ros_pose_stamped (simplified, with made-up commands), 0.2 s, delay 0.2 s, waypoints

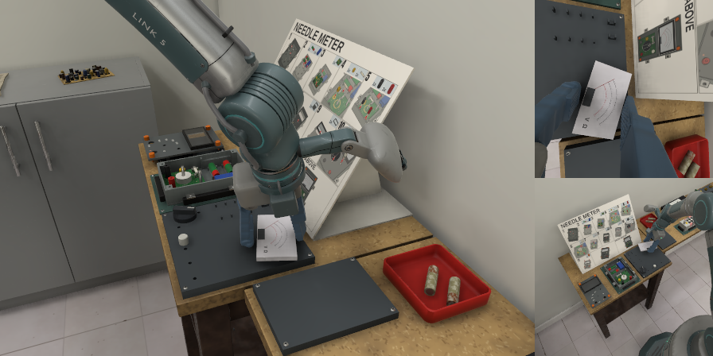R 602 -334 28, 33 20 -92, 83 -53 19, 64. Base. Camera 282 -766 431, 46 73 -50, 84 -55 -3
pose: {position: {x: 0.6018, y: -0.3345, z: 0.0275}, orientation: {x: -0.853, y: -0.484, z: -0.196, w: 0.003}}
gripper: {position: 0.0635}
base: {forward: 0.0000, left: 0.0000, turn_left: 0.000}

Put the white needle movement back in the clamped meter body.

pose: {position: {x: 0.6017, y: -0.3344, z: 0.0265}, orientation: {x: -0.851, y: -0.486, z: -0.196, w: 0.002}}
gripper: {position: 0.0545}
base: {forward: 0.0000, left: 0.0001, turn_left: 0.000}
